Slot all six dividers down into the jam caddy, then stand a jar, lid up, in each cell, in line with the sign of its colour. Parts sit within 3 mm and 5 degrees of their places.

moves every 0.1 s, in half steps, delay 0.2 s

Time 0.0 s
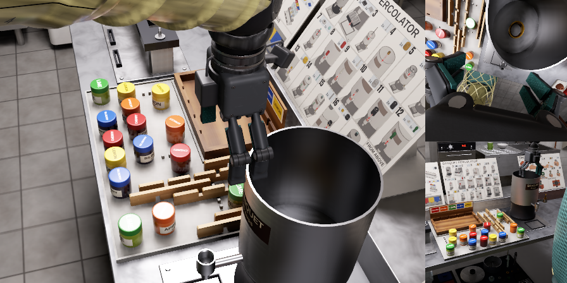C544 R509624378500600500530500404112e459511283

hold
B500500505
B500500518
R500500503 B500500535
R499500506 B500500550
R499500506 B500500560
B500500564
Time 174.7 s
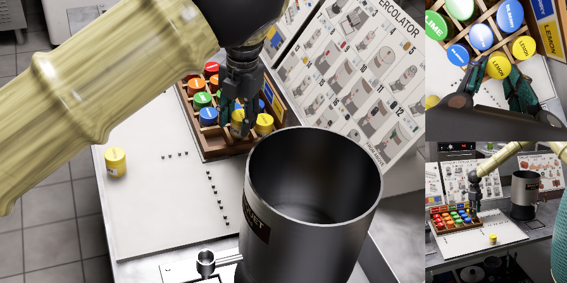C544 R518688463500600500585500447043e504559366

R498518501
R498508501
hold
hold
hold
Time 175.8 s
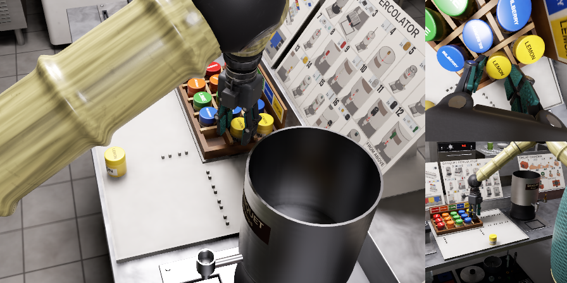C544 R517693463500600500585500447050e504561368

R498460501e500482483
R496446498e493470480
R484450495500500500504e488466481
R463472488e488470487
R441490482e482468493
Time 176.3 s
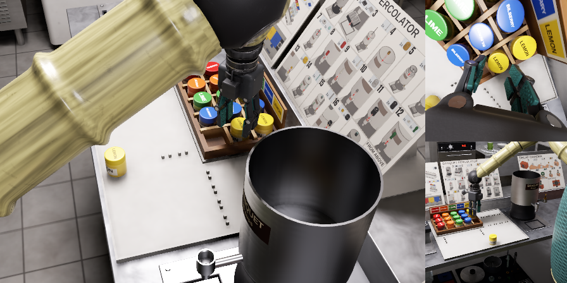C544 R517684463500600501585500447050e503555364

R421500475e478462497
R406500468e472458499
R402498466e468456501
R399500466e464456505
R397500467e462458509
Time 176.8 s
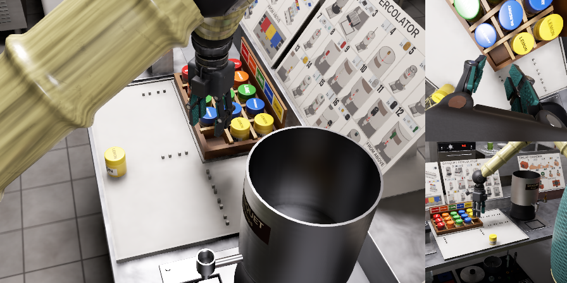C544 R497682456500600500585500447054e496544363

R399500466e460462513
R399500466e456460515
R402502466e454464519
R407506470e454470522
R421512475e459478526
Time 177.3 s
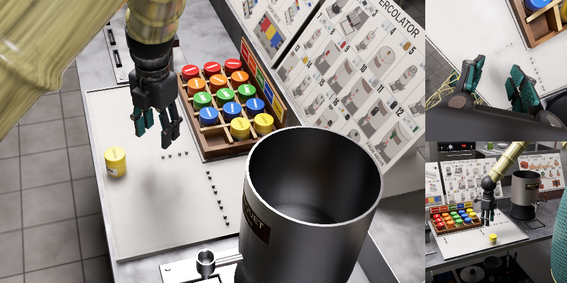C544 R470682446501600501585500447054e483533368

R434518479
R454520485
R473518490
R485514494
R493510498
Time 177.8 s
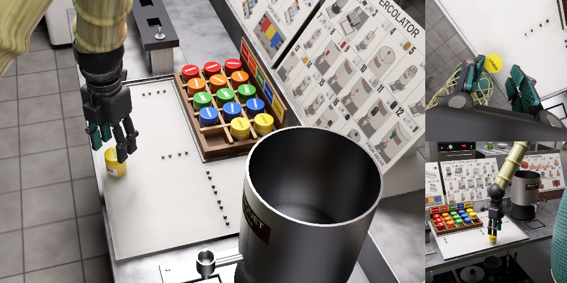C544 R452686441500600500585500447054e473529376

hold
hold
R500500500
hold
hold
hold
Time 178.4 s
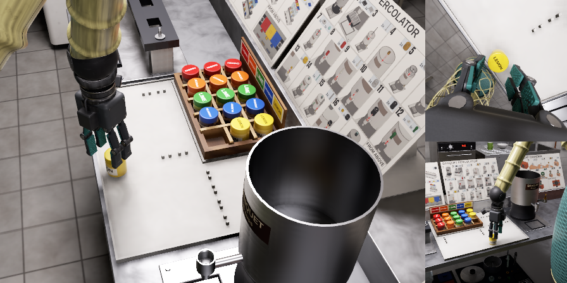C544 R450688440500600500585500447054e473529377

R500510500
R500524500
R500532500
R500532500e501518524
R500520500
R500506500
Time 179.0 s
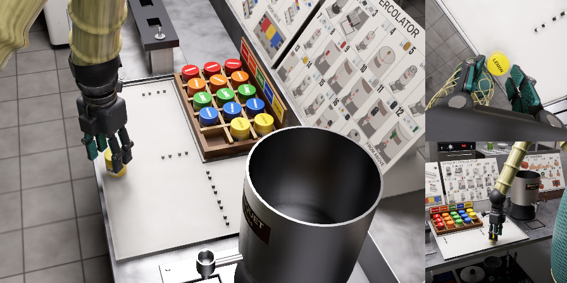C544 R450693440500600500585500447054e472532382

hold
R499500498500500500480
R500500500
hold
hold
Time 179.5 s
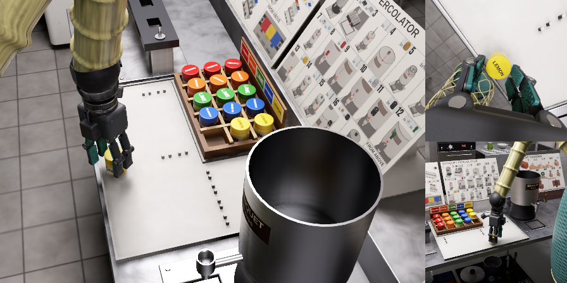C544 R450695440500600500585500447044e472533382

hold
hold
R500484500
R500464500
R507434502
R518416507e525472426
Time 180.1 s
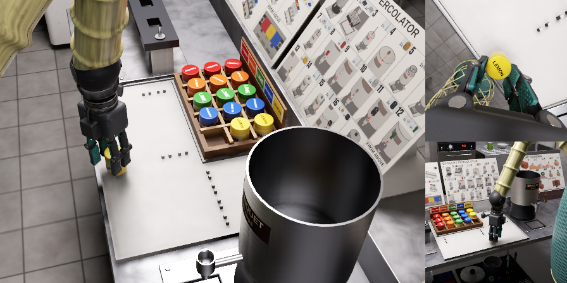C544 R451691440500600500585500447043e473531380

R541426514e539488428
R565452523e545508446
R587478532e551526464
R601494537e553536477
R605498536502500499500e548540484
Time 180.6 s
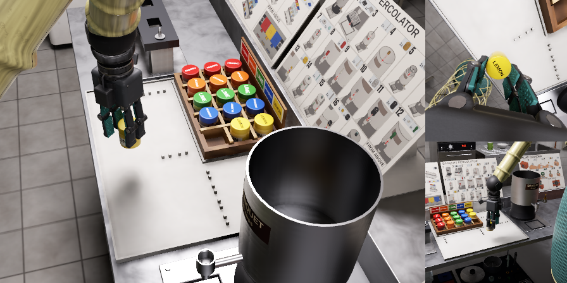C544 R464676445499600500585500447043e483530364

R605500536e543540487
R601500537e538540494
R594500534e532538499
R580506530e527536502
R565512523e523534508
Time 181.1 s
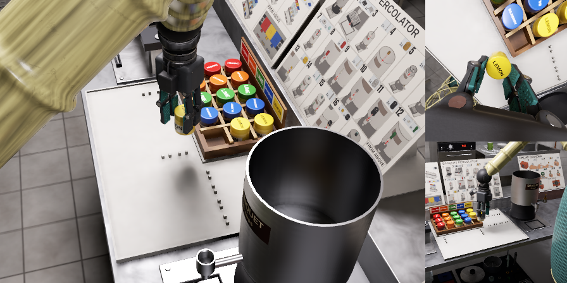C544 R492676455499600500585501447043e495542361

R546520518
R528526511
R512524506
R504520502
R503514500
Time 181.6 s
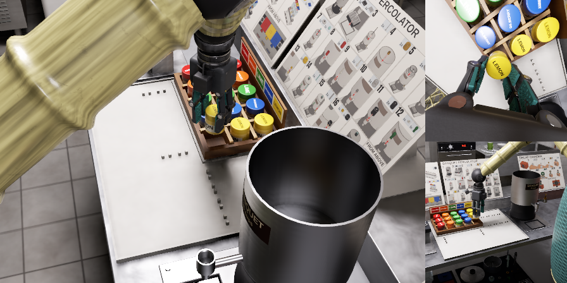C544 R504681459499600500585501447043e500549363

R500508500
hold
hold
R500498500
hold
hold
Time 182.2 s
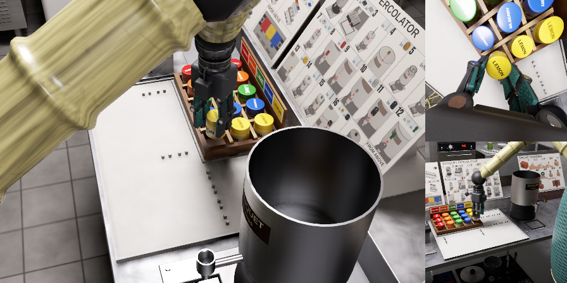C544 R504684459500600501585500447043e500550364

hold
R501504502
R501512502
R501524502
R500532500
R500532500e507520510
R500528500e507518510
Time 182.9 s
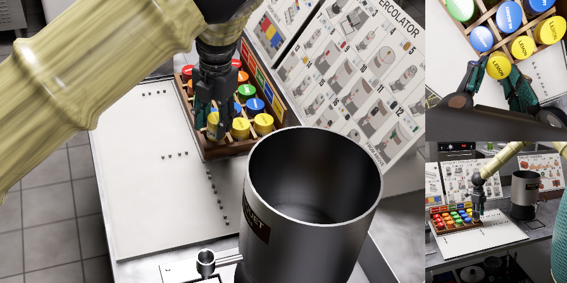C544 R504687459500600500585500447043e500553366

R499518498e505512506
R497510500
hold
R500500500
hold
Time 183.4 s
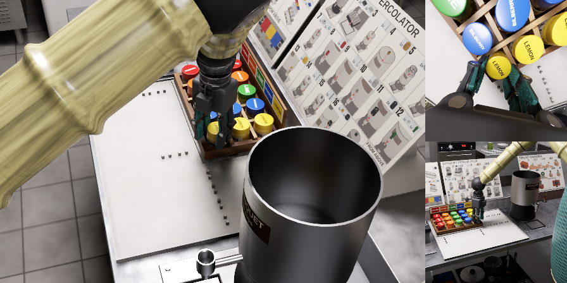C544 R504693459500600501585500447043e501555368

hold
R500500500500500500510
R500500500499498498507
hold
R498500501500500500500
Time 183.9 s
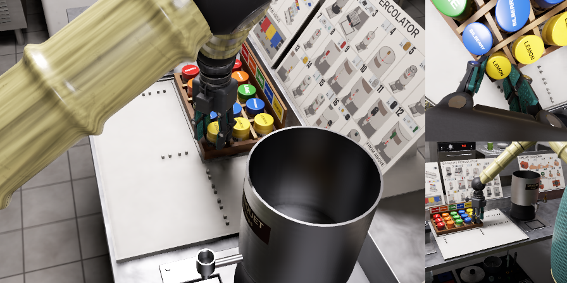C544 R504693459500600501585501447053e501556368

R500494500
R500480500
R498456501
R497432502
R497418510500500500540e488464474
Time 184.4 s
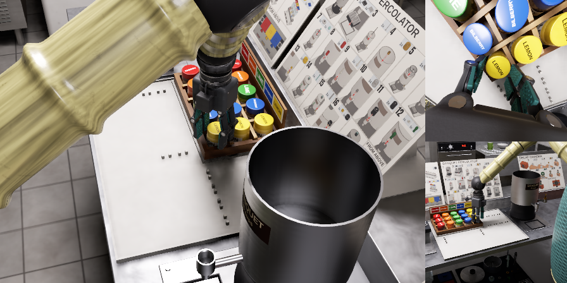C544 R504690459500600500585500447050e501553366

R495416524500500500540e488472484
R496424531500500500540e486476495
R494434529500500500540e486480501
R497446522500502500522e489484498
R497460512
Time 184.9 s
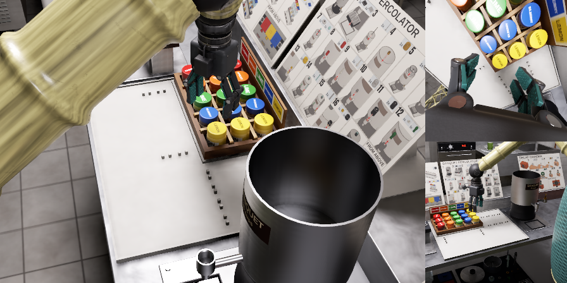C544 R503667465500600501585500447103e497544363

R499474506
R500486503
hold
R500498500
hold
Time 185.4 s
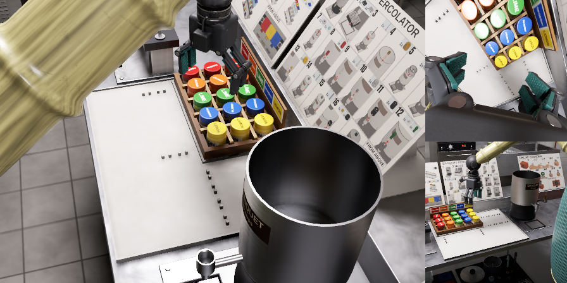C544 R503661467500600501585500447109e495542362

hold
hold
hold
hold
hold
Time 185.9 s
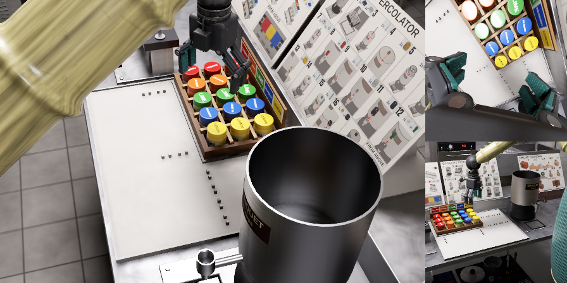C544 R503661467500600501585500447109e495542362

hold
hold
hold
hold
hold
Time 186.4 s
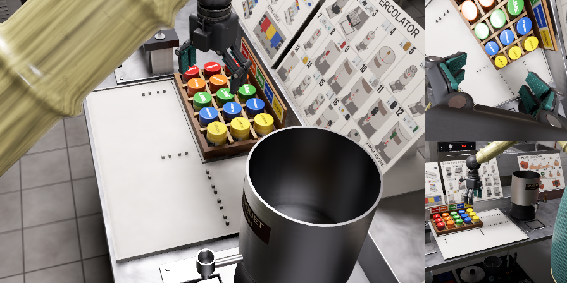C544 R503661467500600501585500447109e495542362

done
